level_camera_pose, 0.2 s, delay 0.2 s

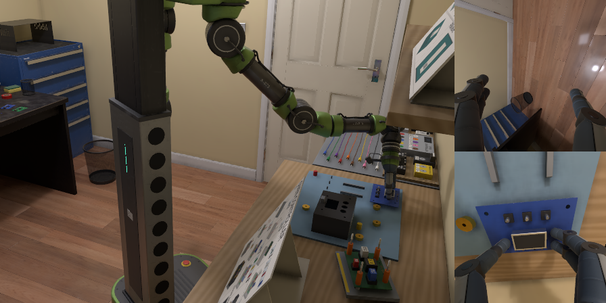R 611 728 1326, 14 99 -5, 38 -1 93, 65, tips 0 -42 146, 12 41 147, -12 41 147. L -416 853 2118, 18 74 65, -26 67 -69, 126, tips 0 75 145, 12 -74 147, -12 -74 147. Base. Camera 1620, 1 41 91, 100 -3 0
R653682582514599495538499593065t500500500i500500500m500500500 L396713779518574565474567431126t500500500i500500500m500500500 B500500500

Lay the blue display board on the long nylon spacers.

R653683582514599495538499593062t500504500i500501500m500496500
